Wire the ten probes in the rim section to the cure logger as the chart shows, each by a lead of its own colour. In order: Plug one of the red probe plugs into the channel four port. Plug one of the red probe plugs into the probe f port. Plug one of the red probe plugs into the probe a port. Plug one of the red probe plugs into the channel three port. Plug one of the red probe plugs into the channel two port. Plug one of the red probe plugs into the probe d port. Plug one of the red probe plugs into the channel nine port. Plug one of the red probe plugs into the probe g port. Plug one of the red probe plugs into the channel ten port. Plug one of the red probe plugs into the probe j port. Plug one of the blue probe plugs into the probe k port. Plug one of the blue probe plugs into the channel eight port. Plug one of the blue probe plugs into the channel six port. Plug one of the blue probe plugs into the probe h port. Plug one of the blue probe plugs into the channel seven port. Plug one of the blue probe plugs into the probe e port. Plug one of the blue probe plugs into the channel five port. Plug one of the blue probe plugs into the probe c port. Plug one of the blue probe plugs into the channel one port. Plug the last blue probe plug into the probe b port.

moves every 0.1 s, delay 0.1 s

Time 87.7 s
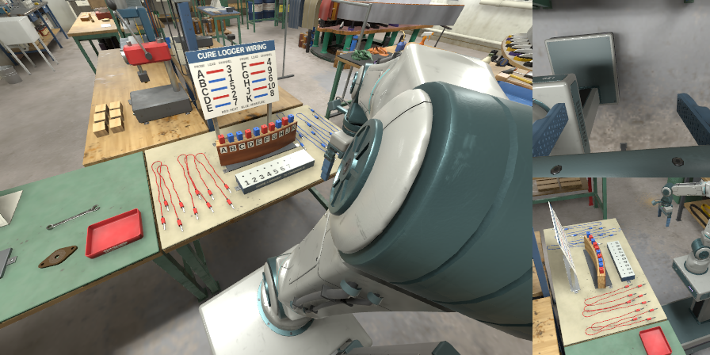C548 R549594348500600500585500552110e520518268 E469548

hold
B500500502
B501500508
B503500518
B505500528
B506500537
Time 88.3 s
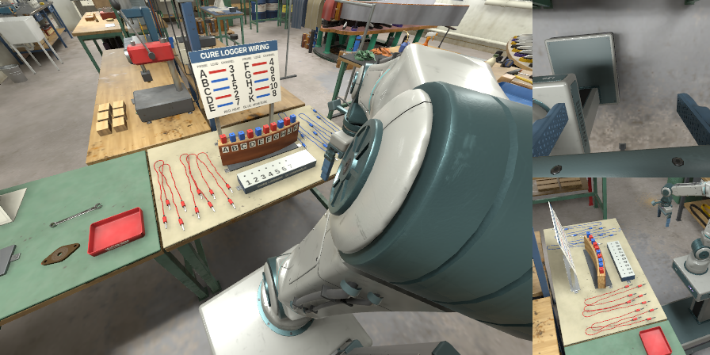C548 R549594348500600500585500552110e520518268 E469548

B507500544
R499500500 B508500551
B509501557
B510501564
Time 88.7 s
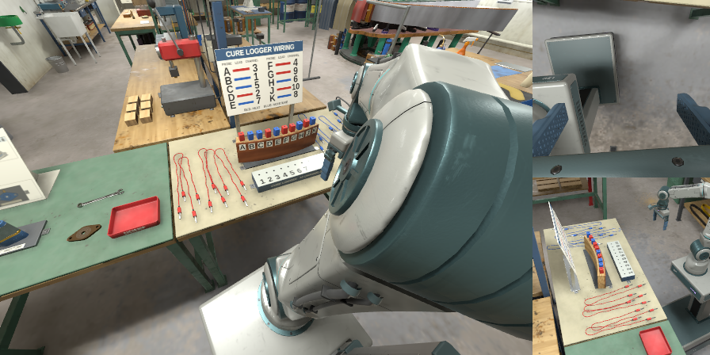C548 R549594348500600500585500552110e520518268 E469548

B511501570
B512501574
B512501578
B513501582
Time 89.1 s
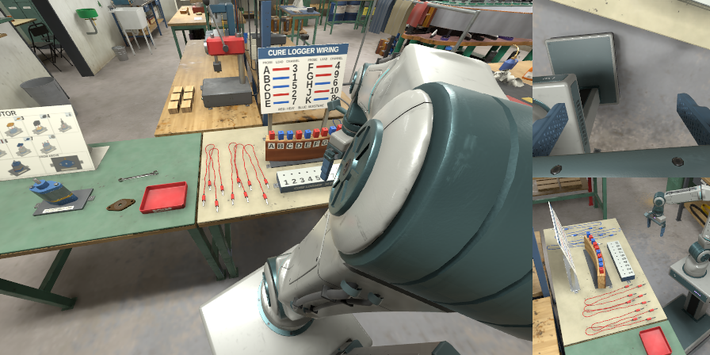C548 R549594348500600500585500552110e520518268 E469548

B513501584
B514501585
B514501586
B514501586
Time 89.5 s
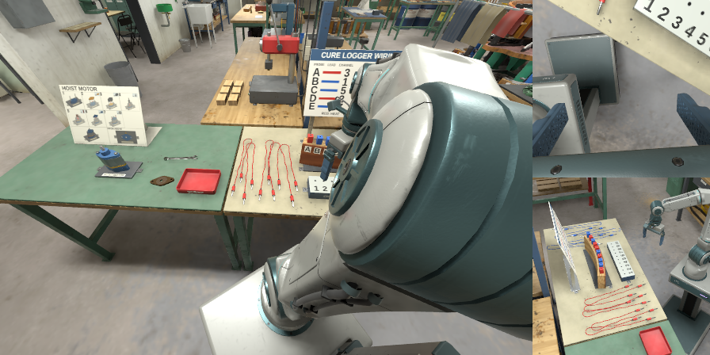C548 R549594348500600500585500552110e519518268 E469548

B513501584
B512501580
B512501577
B512501573
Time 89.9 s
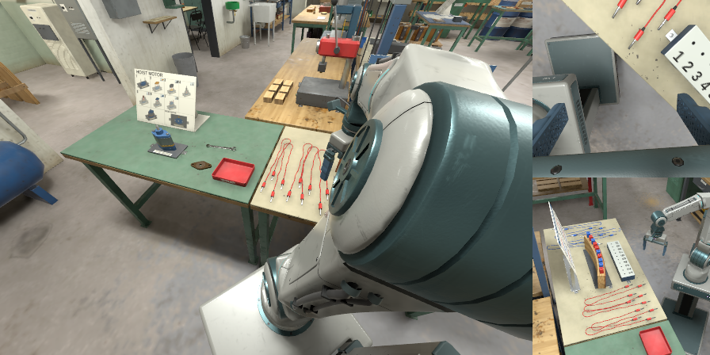C548 R549594348500600500585500552110e520518268 E469548

B511501568
B510501561
B509501554
B507501547
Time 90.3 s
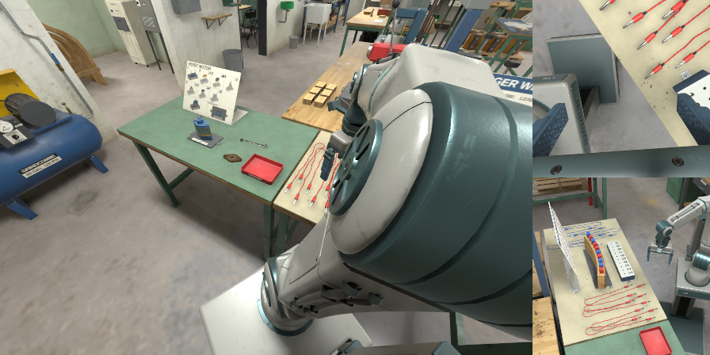C548 R549594348500600500585500552110e520518268 E469548

B506501540
B505501532
B504501523
B502501514
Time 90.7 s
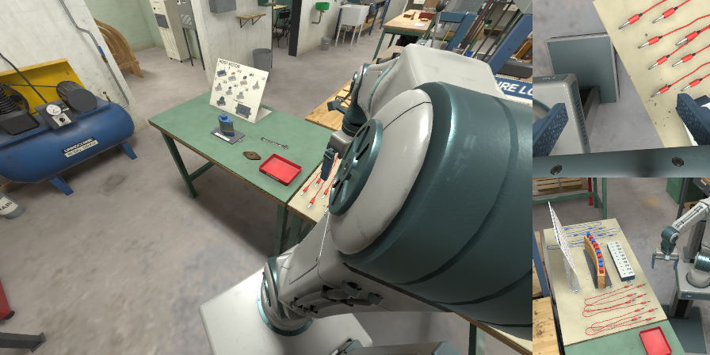C548 R549594348500600500585500552110e520518268 E469548

R501500499 B502501506
B510501503
B524501504
B538501504
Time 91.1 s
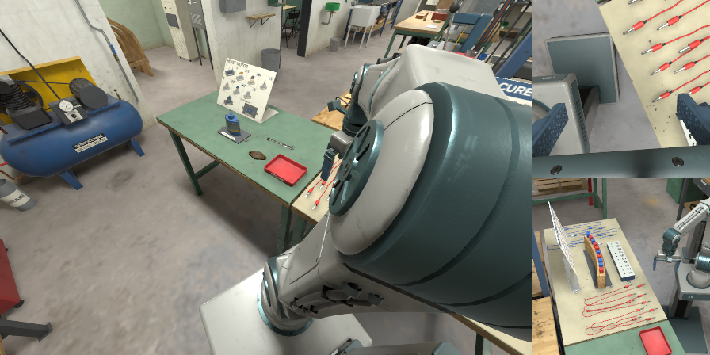C548 R549594348500600500585500552110e518518270 E469548

B542500502
R500500501 B536500501
B521500501
hold
